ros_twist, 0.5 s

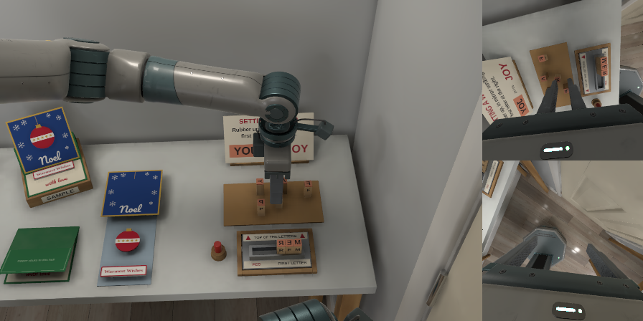R 404 -178 228, 0 0 -100, 0 -100 0, 128. L 637 262 71, -1 -1 -100, -50 -87 1, 26. Base. Camera 272 -355 1007, 28 59 -76, 89 -46 -3

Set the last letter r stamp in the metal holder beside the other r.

right_twist: {linear: {x: 0.000, y: 0.000, z: 0.000}, angular: {x: 0.00, y: 0.00, z: 0.00}}
right_gripper: {position: 0.128}
left_twist: {linear: {x: 0.001, y: 0.004, z: -0.009}, angular: {x: 0.00, y: 0.00, z: 0.00}}
left_gripper: {position: 0.026}
cmd_vel: {linear: {x: 0.000, y: 0.000}, angular: {z: 0.000}}
